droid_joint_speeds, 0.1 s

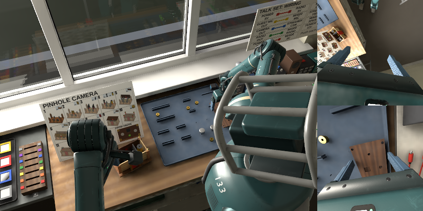R joints 63 99 -126 84 -72 29 28, 148 -630 33, 1 -2 -100, -81 -58 0, 98. L joints 122 34 -79 93 -60 115 -112, 390 146 566, 0 0 -100, 0 100 0, 110. Torso joints 499. Base. Camera 171 393 1226, 19 -60 -77, -96 -28 -2

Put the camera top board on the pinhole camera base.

[-0.02, -0.09, -0.08, -0.07, 0.12, -0.08, -0.07, 0.11, 0.00, 0.00, 0.00, 0.00, 0.00, 0.00, 0.00, 0.00, 0.000, 0.000, 0.000, 0.00]
